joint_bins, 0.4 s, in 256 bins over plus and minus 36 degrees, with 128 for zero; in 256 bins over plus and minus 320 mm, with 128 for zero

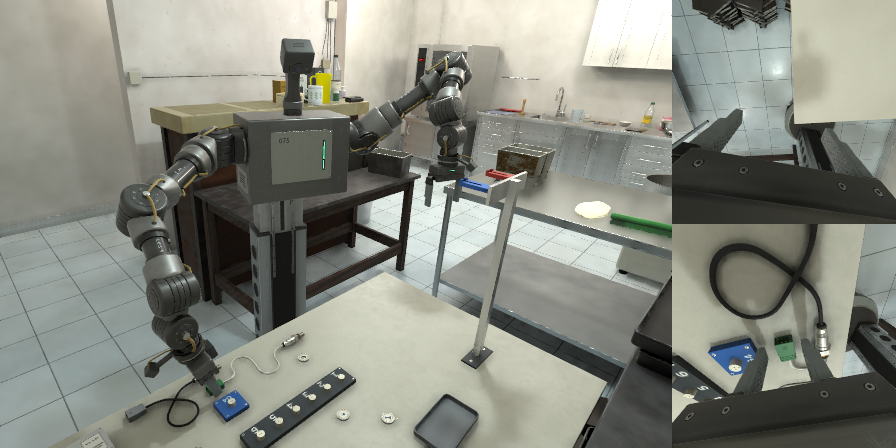R joints 78 43 -110 60 -60 23 5, 552 -415 26, -8 29 -96, -96 -27 0, 47. L joints -26 135 24 130 -56 23 157, 396 384 331, 0 0 -100, 0 -100 0, 110. Torso joints 797. Base. Camera 1321 -511 766, -81 44 -40, 46 89 4

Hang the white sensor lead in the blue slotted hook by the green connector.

125 126 128 126 130 128 128 108 128 128 128 128 128 128 128 255 128 128 128 128
